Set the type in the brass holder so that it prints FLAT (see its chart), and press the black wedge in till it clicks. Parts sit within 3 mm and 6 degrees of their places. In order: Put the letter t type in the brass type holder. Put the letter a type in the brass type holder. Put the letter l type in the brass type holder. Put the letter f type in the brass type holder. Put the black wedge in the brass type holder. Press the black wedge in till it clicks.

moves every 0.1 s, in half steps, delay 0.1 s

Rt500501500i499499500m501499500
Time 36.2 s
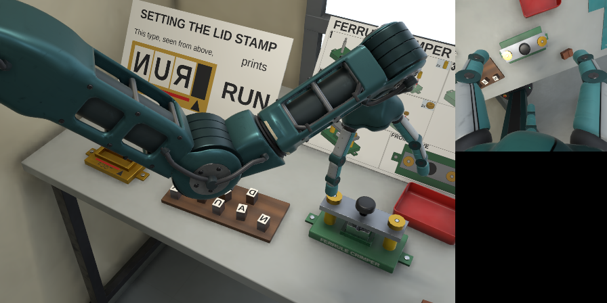C541 R553636398515599497514495401148t500416653i572542653m428542653e489606368

Rt500503500i494497501m506497501
Rt500522506i482490505m518490505
Rt500526507i482490505m518490505
Rt500526505i482490503m518490503
Rt500530501i482490502m518490502
Rt500533496i482490501m518490501
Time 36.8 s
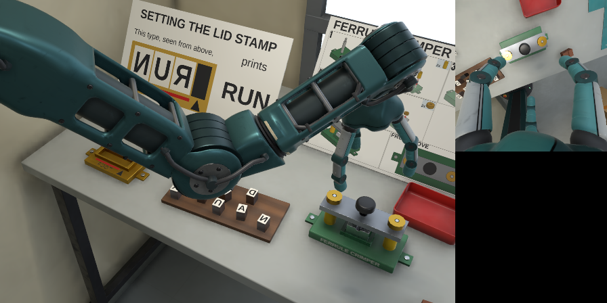C541 R553636398515599497514495401093t500450659i549528658m451528658e489606368

Rt500533493i482490499m518490499
Rt500531488i486492498m514492498
Rt500529485i490494498m510494498
Rt500527482i492496497m508496497
Rt500524480i494497497m506497497
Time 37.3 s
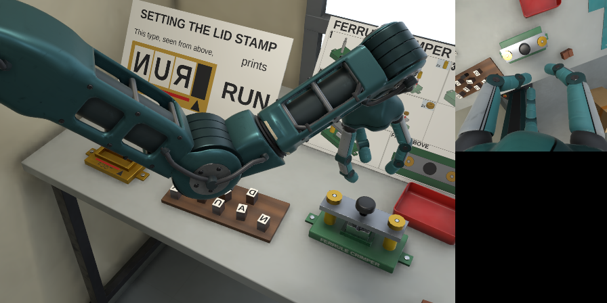C541 R553636398515599497514495401028t500501642i529517656m471517656e489606368

Rt500519482i495497497m505497497
Rt500516484
R489508512503490495500t500514480
R473520528509476489500t500509487
R452534547511458482500t500504492
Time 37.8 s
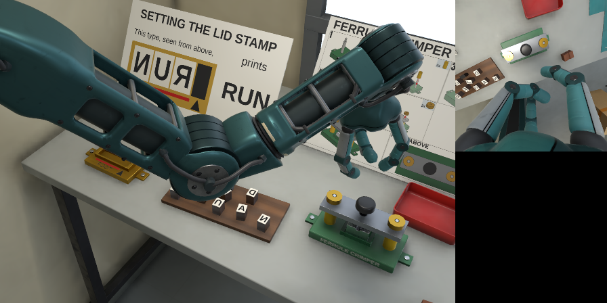C541 R551638401519598501522497402039t500528613i524514653m476514653e486609368

R437546564510444478500t500501495
R428558578505434477500t500500496
R424564585499428477500t500500496
R425570587495422478500t500500496
R428576584489420480500t500500496
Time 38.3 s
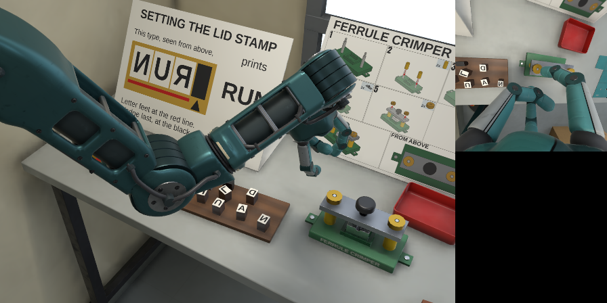C541 R534653421532593519572490431039t500528606i524514653m476514653e471618372

R437580577485418480500
R444582568481418481500
R455576556481422481500
R462564544482428483500t500500501
R471548533485440486500
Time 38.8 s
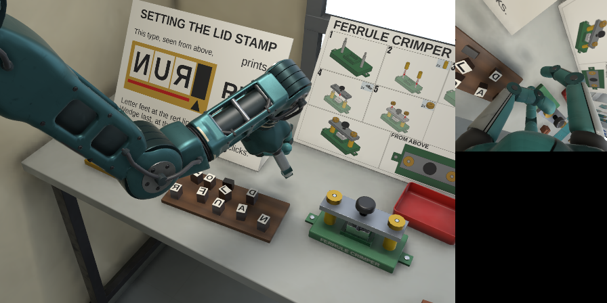C541 R520673438531591527595469497039t500529603i524514653m476514653e467618381

R478534524489454491500t500501502
R487522513492472494500t500501502
R495508504t500501502
hold
hold
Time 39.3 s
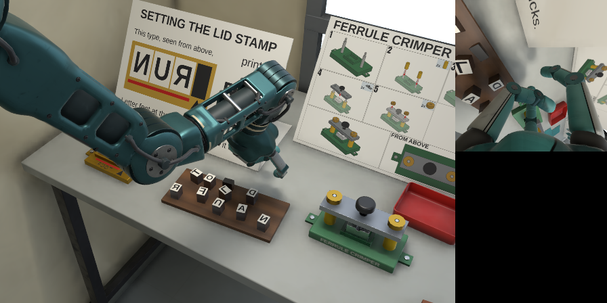C541 R517678441529591528591465520040t500530606i524514653m476514653e467616385

hold
R500494500
R500480500e500482500
R500464500e500464500
R500454500e500454500
R500456500e500456500
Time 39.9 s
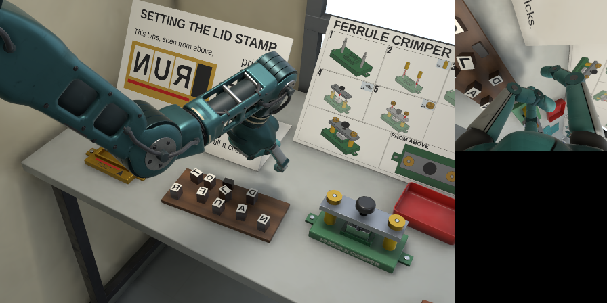C541 R517671441529591528591465519040t500530606i524514653m476514653e467610385

R500464500e500458500
R500482500e500474500
R500496500
hold
hold
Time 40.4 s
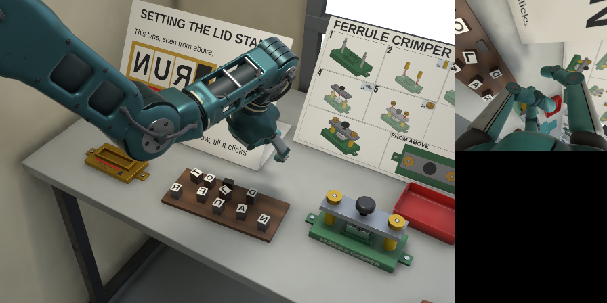C541 R517667441529591528592465520040t500530607i524514653m476514653e467605385

hold
R492504502497484497500
R485510505491468492500
R475518508487454487500
R471520509485446486500
R464520507482436483500
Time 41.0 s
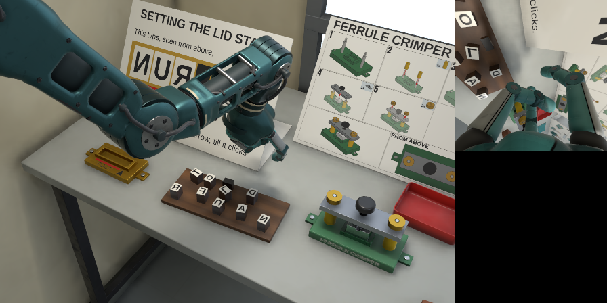C541 R513670443528591530581461543040t500530606i524514653m476514653e464605387

R460518507481426481500
R453516505481420481500
R451512503479418481500
R448508502480418483500
R448504500479418488500
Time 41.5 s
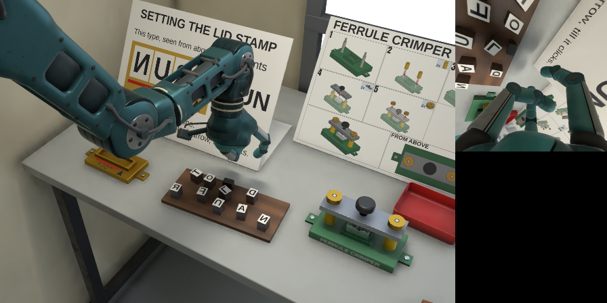C541 R502674444522593531527464589040t500530606i524514653m476514653e455608388

R449500498481416493500
R451498497485416499500
R453500496490416507500
R454502494492418515500
R463502495496426520500
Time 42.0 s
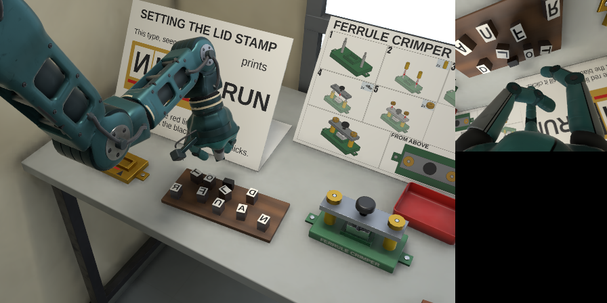C541 R488674443500596528457475587040t500530606i524514653m476514653e449611385

R471504495501440523500
R482508497502460518500
R489514497502478512500
R496518499502490506500
R497520499
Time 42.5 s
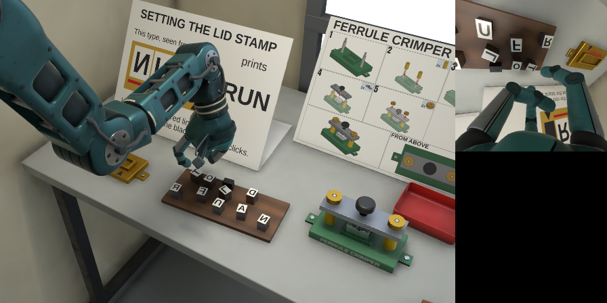C541 R482676442475594523431466563040t500530607i524514653m476514653e450611384

hold
R500504500500500500500
hold
hold
R498516501
R496530501
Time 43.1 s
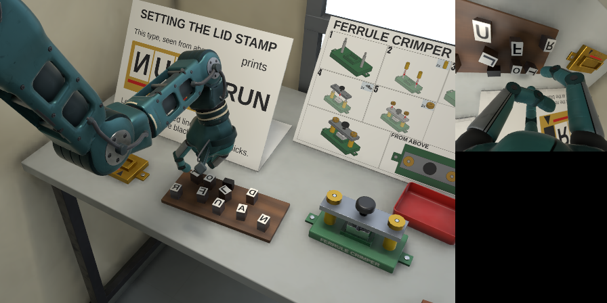C541 R482679442475594523430466563040t500530606i524514653m476514653e450611384

R496536501
R498530501
R500520500
R502512499500500500500
hold
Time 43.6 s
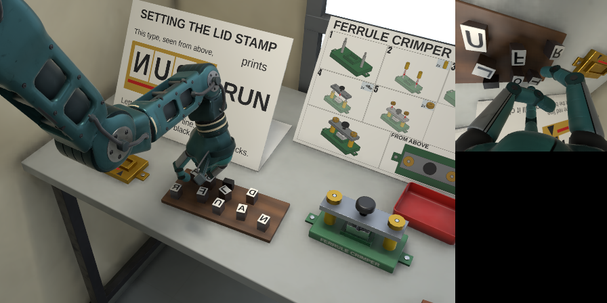C541 R481686442475594523430466563040t500530606i524514653m476514653e451610385

R500502500
hold
hold
Ri491495500m509495500
hold
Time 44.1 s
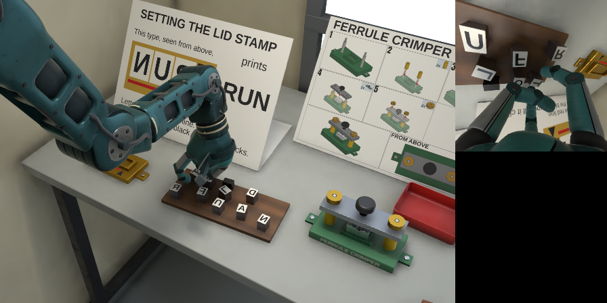C541 R481687442475594523430466563040t500530606i524514653m476514653e451610385

Ri491495499m509495499
Ri495497499m505497499
Ri496498499m504498499
Ri495497499m505497499
Ri493496498m507496498
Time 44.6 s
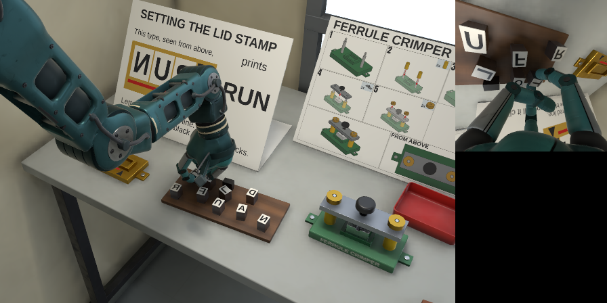C541 R481687442475594523430466563027t500530607i516509653m484509653e451610385

Ri492495497m509495497
Ri491495496m510494496
Ri490494494m511494494
hold
hold
R500474500
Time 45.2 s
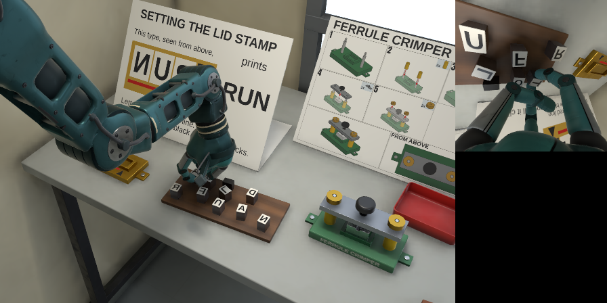C541 R481687442475594523430466563026t500530606i515509653m486508653e451610385

R496450501500502500500
R480444511502514493500
R457458518504526486500
R438472528507540483500
R425486535510552484500
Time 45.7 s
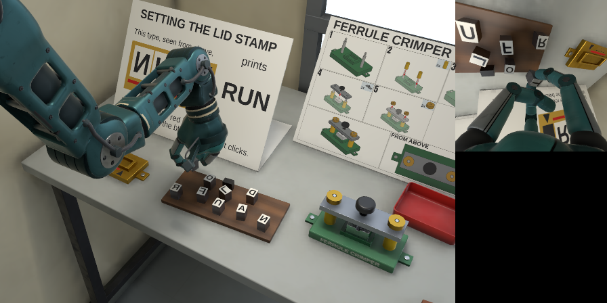C541 R476676445484595528437469571026t500530606i515509653m486508653e444613382

R418496539512558492500
R417500537515558500500
R415502538517560507500
R413504536516562512500
R411502531514562517500
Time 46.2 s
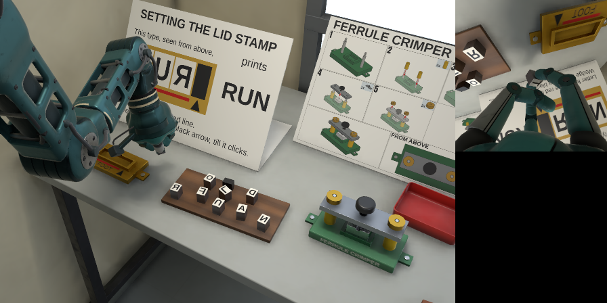C541 R455675455506591541479461590026t500530606i515509653m486508653e436613383

R408500527511562520500
R409500523505562517500
R411500518502560514500
R422500512501554510500
R435504508502544506500
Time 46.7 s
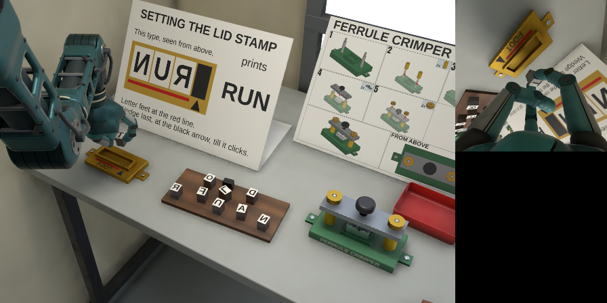C541 R432675461518590540532456584026t500530607i515509653m486508653e430612387

R459514505501528502500
R480522502501514502500
R494524502
R498520501
R500512500
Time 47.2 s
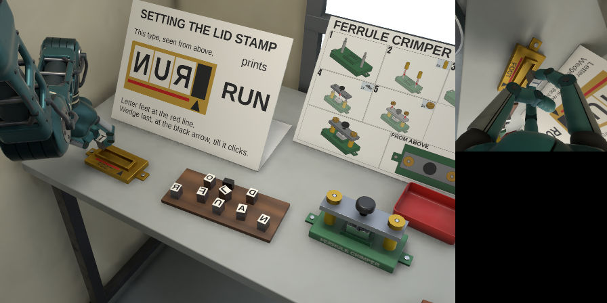C541 R424680462524590537548456576026t500530606i515509653m486508653e428611389

hold
hold
hold
R500504500501498497500
R501510502503496497500
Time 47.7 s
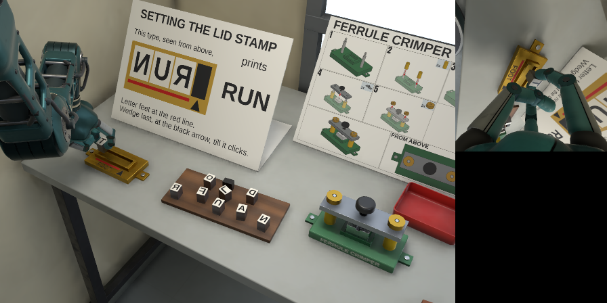C541 R424681462524590537547456576026t500530606i515509653m486508653e427611389

R498512501503496497500
R500512500
R499508496
R497506497
R497506499493500504500
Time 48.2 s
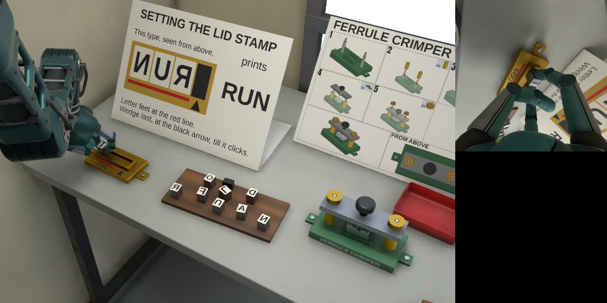C541 R424684462525589539545454576026t500530607i515509653m486508653e427611389

R499508504488500508500
R501508508486500509500
R500506506486500509500
hold
Ri498499500m501499499
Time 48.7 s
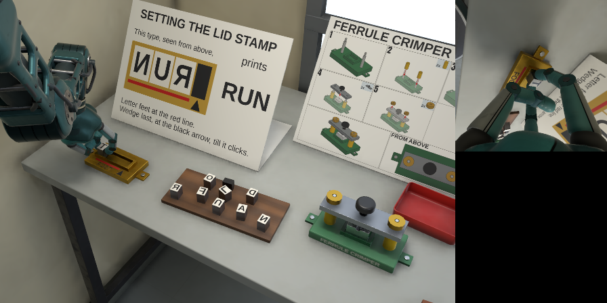C541 R424685463519594530548465580026t500530606i515508652m485508653e428607397

R500502500m502499498
Ri497498500m503498498
Ri496498499m506497497
Ri495497499m508495496
Ri495497498m510494496
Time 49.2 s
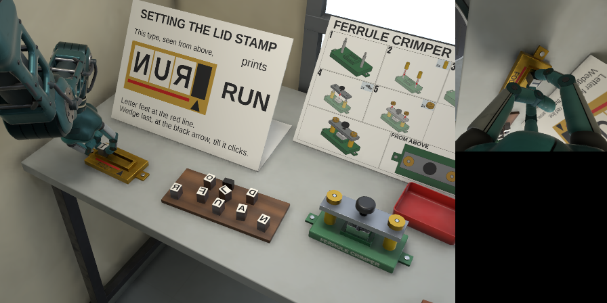C541 R424685463519594530548465580026t500530606i514508653m484509653e428607397

Ri506503500m499501498
Ri507504499m493504499
Ri507504499
Ri508505499m490506500
Ri505503500m495503501
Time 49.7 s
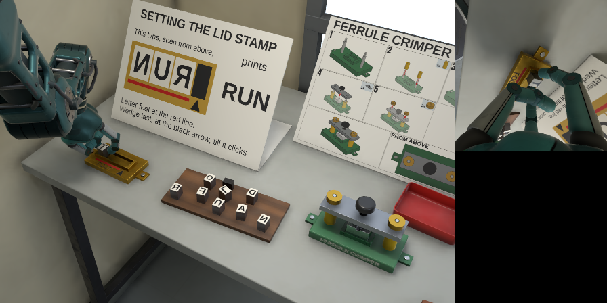C541 R424686463519594530548465580037t500530606i522513652m478513652e428607397

Ri502501501m498501501
hold
Rm501499500
hold
hold
hold
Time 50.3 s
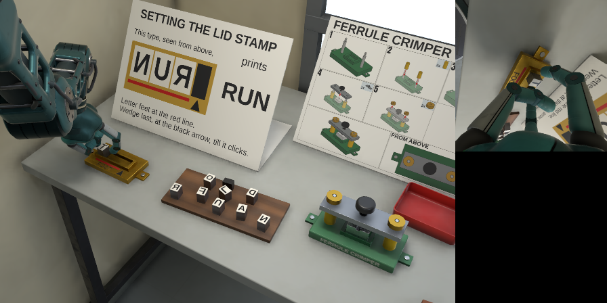C541 R424686463519594530548465580040t500530606i524514653m476514652e428607397

R502476499
R508456498500498500500
R530462490502484499500
R557482480506466498500
R581496470506452494500
R594500466505446488500
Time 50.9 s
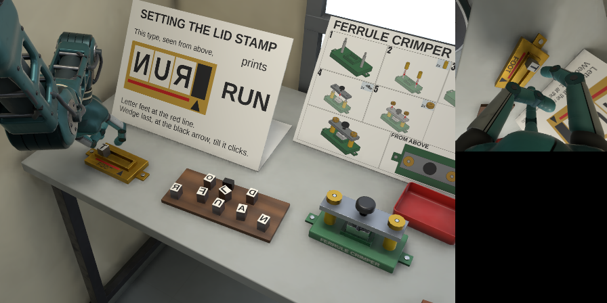C541 R431679460514593535534462586040t500530606i524514653m476514652e432611388

R600502459500442481500
R602500452496440476500
R602498446489438472500
R603496442484438469500
R604494437479438469500
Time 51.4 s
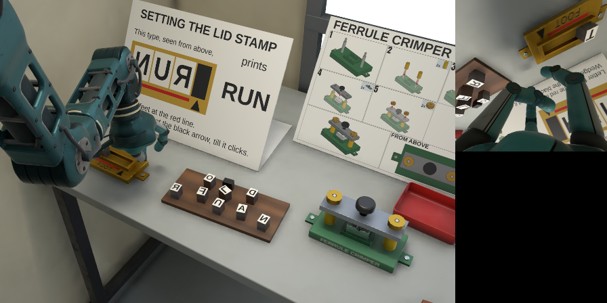C541 R458678449510592538478465591040t500530606i524514653m476514652e437615377

R603494435478438471500
R601492436478440476500
R597492437477440482500
R592494441478442490500
R589496444478446497500
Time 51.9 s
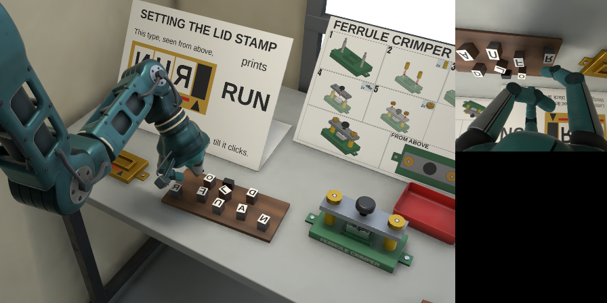C541 R483676431510596526428489569040t500530606i524514653m476514652e439617368

R583498450479450507500
R578498456480452515500
R566500464483460520500
R552502471485468519500
R534508481490478514500
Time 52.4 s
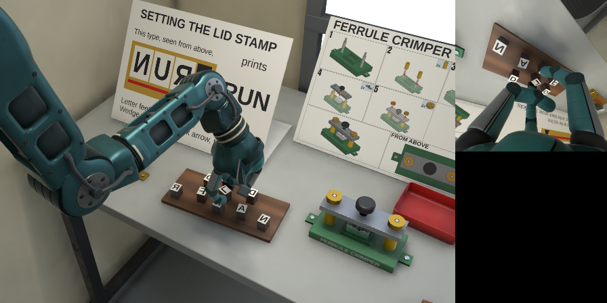C541 R502676419490599510408487536040t500530607i524514653m476514652e448615371

R521514487495488510500
R508518493
R502518499500498500500
hold
R500504500
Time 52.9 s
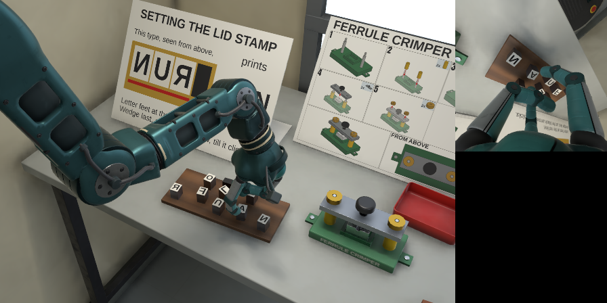C541 R506680417483598505406483528040t500530606i524514653m476514652e451614373

hold
hold
R501510502
R501520502
R501522502
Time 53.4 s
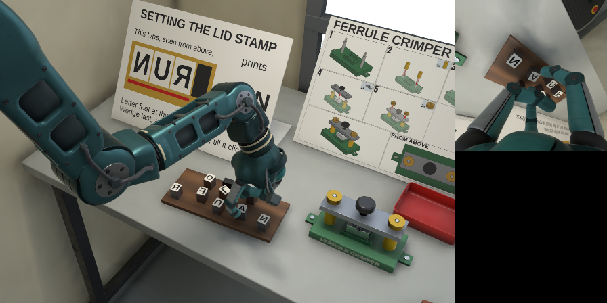C541 R506682417484599505406483528040t500530606i524514653m476514652e452614373

R503520501
R500516500
R500512500
R500506500500498500500
hold
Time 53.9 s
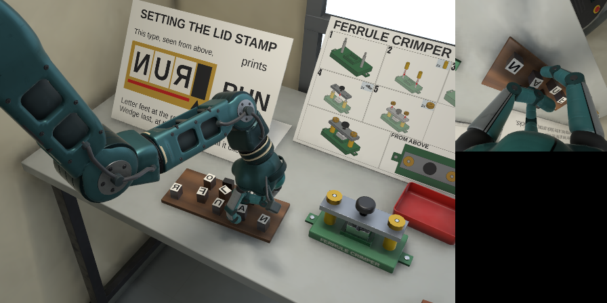C541 R506686417484599505406483528040t500530606i524514653m476514652e452614374

hold
Ri493496499m507496500
hold
Ri494497500
hold
Ri498499500m503499500
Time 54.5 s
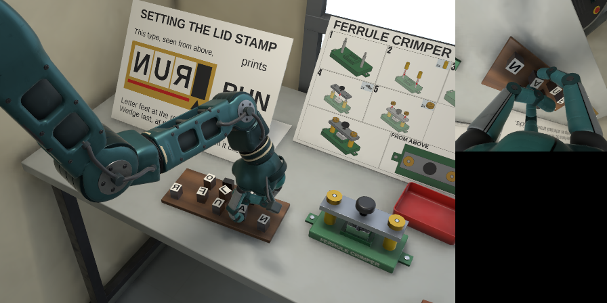C541 R506686417484599505405483528031t500530606i518511653m481511653e452613374

Ri497498499m504498499
Ri496498499m505497499
Ri495497498m506497498
hold
Ri495497497m506497497
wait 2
R500476500
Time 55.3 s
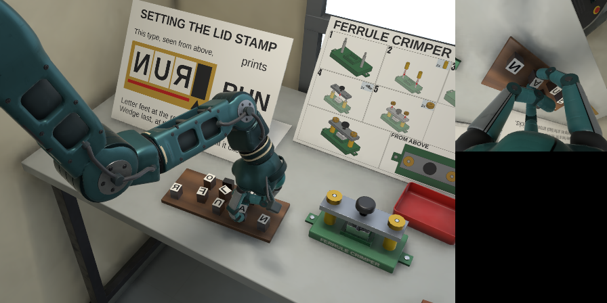C541 R506686417484599505405483528030t500530606i518510652m483510653e452614374

R497452503502502499500
R473446513508504491500
R445458526513506481500
R415470542517510474500
R394480555521512472500
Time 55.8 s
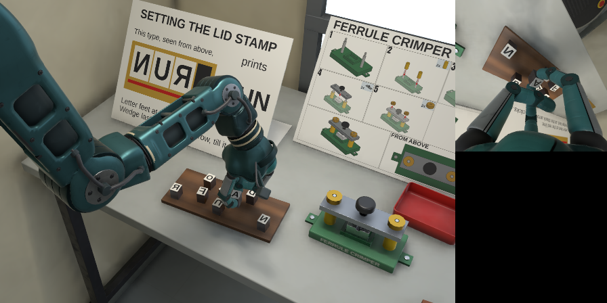C541 R499676421493599511405490530030t500530607i518510652m483510653e442617368

R383488561520512479500
R384494564519512488500
R387498566514512498500
R387500566509510503500
R385500568505510509500
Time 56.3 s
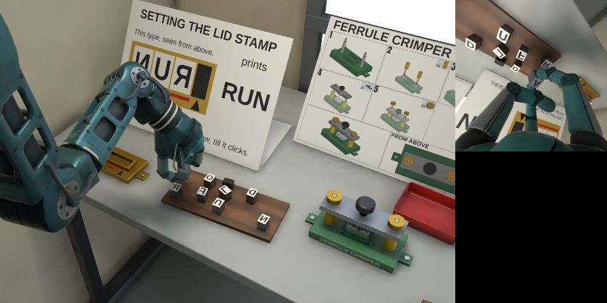C541 R470673437509596526408498540030t500530606i518510652m483510653e434617366

R386504570502510514500
R387506572497508518500
R390508569492508521500
R404506560488506521500
R424508550487506519500
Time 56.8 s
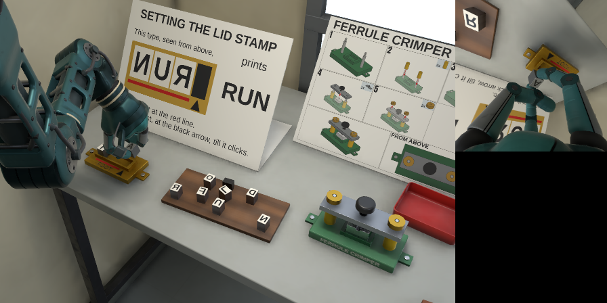C541 R441675455499597524413487547030t500530606i518510652m483510653e430612386

R453516532492504513500
R477524514
R492526502
R498520501
hold
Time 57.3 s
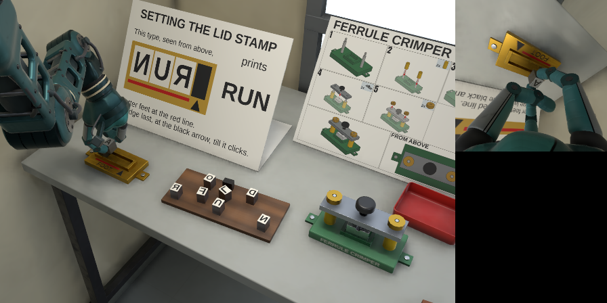C541 R432680460492598519415484550030t500530607i518510652m483510653e428609394

R502504499
hold
hold
R498508501501496502500
R496516499501494502500
R497514497
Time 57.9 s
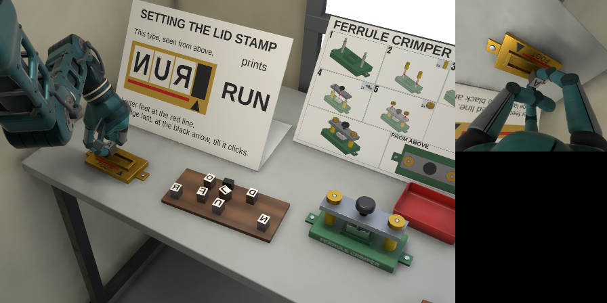C541 R432682460491598519414483548030t500530607i518510652m483510653e428609394

R497508497
R498508501495500504500
R497510505488500508500
R498510507484500509500
R498506507486500509500
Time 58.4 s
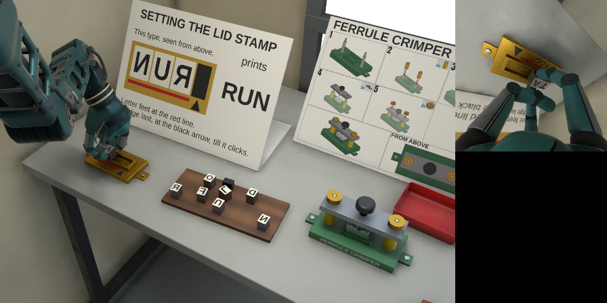C541 R431685461487598514415482549030t500530606i518510652m483510652e429606399

R499502504
R501500502
Ri499500500m499500500
Ri499499501
Ri505503500m492504500
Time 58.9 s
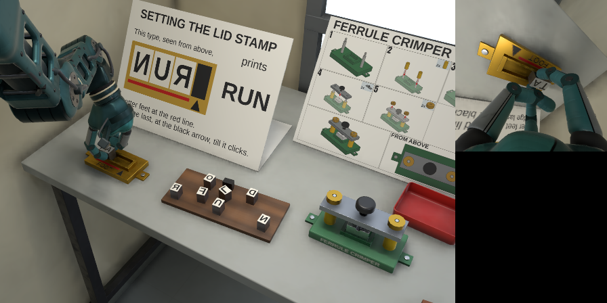C541 R431685461484598510415482549031t500530606i518510653m482510653e429604402

Ri508505499m492504499
Ri507504498m493504498
Ri504502500m497502500
R500500500i500500501m500500501
hold
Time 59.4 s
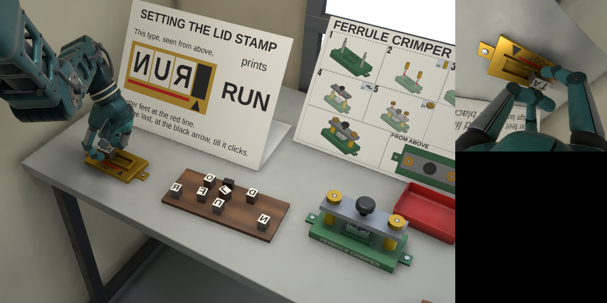C541 R431685461485598510415482549042t500530607i525514652m474515652e429604402

hold
Rm501499500
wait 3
R500476500
R504456499502502499500
R524462488508520493500
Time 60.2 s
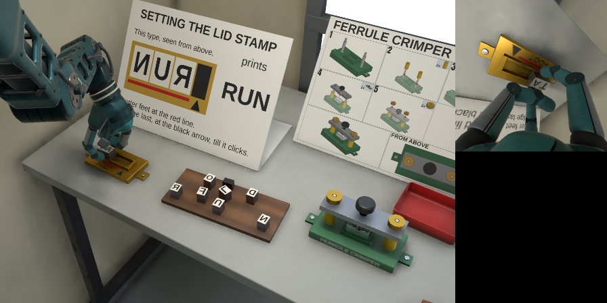C541 R431682462485598510415482550040t500530607i524514653m476514652e429605400

R546482475515540489500
R570494463522560489500
R586498460525572492500
R595502457523578499500
R598504458522580503500
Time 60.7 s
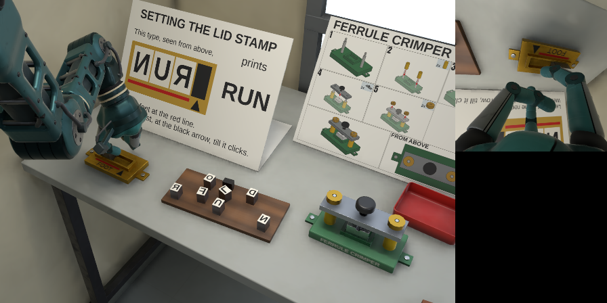C541 R447678455501596530444476579040t500530607i524514653m476514652e434613385

R599504456520580508500
R597502454518580511500
R592500452517582513500
R589500450516582512500
R585498450516580510500
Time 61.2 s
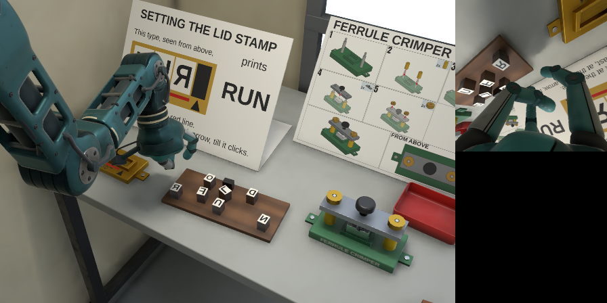C541 R473679443519591538513459590040t500530606i524514653m476514652e441615375

R578498448514580510500
R566498451514572506500
R552498460513560500500
R535504472508540498500
R520510483506524498500
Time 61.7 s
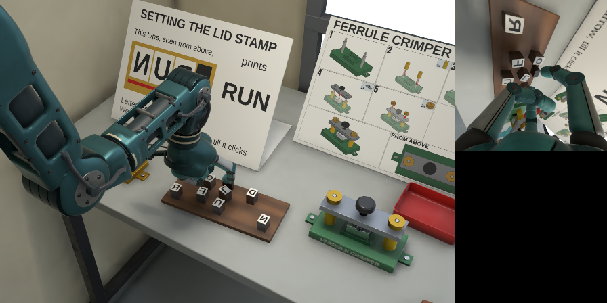C541 R491678430537587532564451559040t500530606i524514653m476514652e442616369

R508518493
R501518497
R500512500500500500500
hold
hold
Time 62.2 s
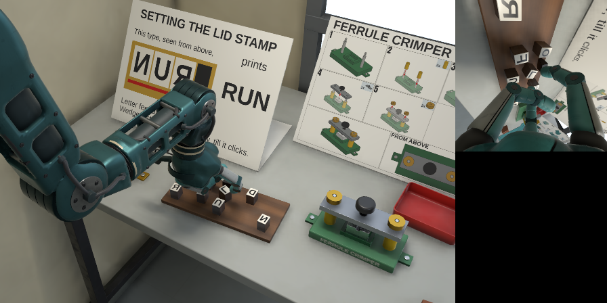C541 R492682429539587531568450554040t500530607i524514653m476514652e442617368

R500498500
hold
hold
R500510500
R498518501
R498522501
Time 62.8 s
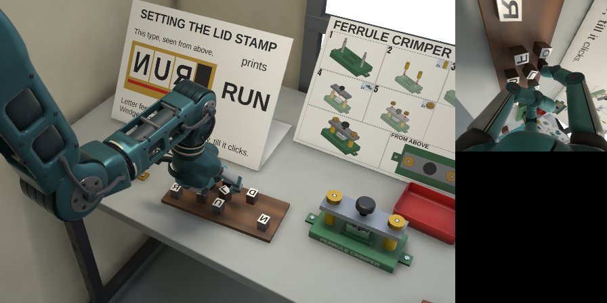C541 R492683429539587531568450554040t500530607i524514653m476514652e442616368

R500520500
R500516500
R500512500
hold
hold
